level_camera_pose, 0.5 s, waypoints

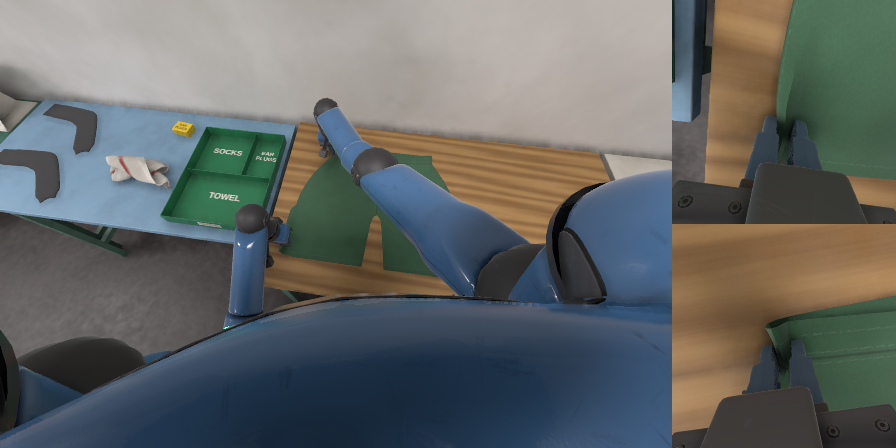R 2 717 659, 14 97 20, 98 -11 -13, 15. L -166 718 282, 13 98 14, 98 -11 -13, 15. Base. Camera 894, 0 90 43, 100 0 0
R501679415514597520598489487015 L459680320513598514598489487015 B500500500

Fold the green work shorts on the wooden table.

R503680415516597520598487487008 L460680320516598513598486487006
